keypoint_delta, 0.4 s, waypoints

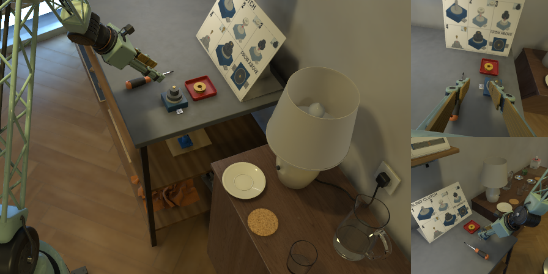R -140 1134 1207, 56 77 30, 45 2 -90, 62. Camera 1266, 3 78 62, 100 -4 0

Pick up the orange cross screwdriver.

R424559509554415532559413535
